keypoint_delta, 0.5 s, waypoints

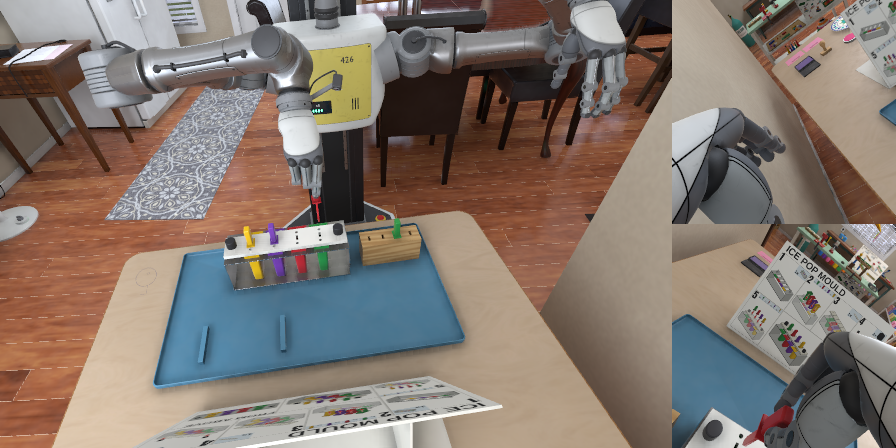R -69 433 571, 0 100 0, 13 0 -99, 5, tips 16 34 134, 17 63 135, 7 48 69, -11 46 60. L 420 317 664, 0 100 0, -12 0 99, 104, tips 9 10 133, 25 -112 135, 7 -113 135, -11 -113 131. Base. Camera 1403, -4 68 73, 100 6 0

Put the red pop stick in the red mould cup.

R448530490501500495499500505t502512496i502489496m500501499r500501499 L500500500501500500501501500 B500500500
